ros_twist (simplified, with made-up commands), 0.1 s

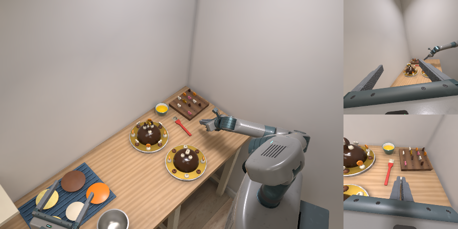R 403 -666 990, 62 -40 -68, -54 -84 0, 5. L 684 133 1337, 11 -99 -7, -99 -10 -8, 128. Base. Camera 207 482 2342, 21 -63 -75, -93 -37 5

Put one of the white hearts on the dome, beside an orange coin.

right_twist: {linear: {x: -0.042, y: 0.240, z: -0.028}, angular: {x: 0.05, y: 0.05, z: 0.28}}
right_gripper: {position: 0.007}
left_twist: {linear: {x: 0.000, y: 0.000, z: 0.000}, angular: {x: 0.00, y: 0.00, z: 0.00}}
left_gripper: {position: 0.128}
cmd_vel: {linear: {x: 0.000, y: 0.000}, angular: {z: 0.00}}
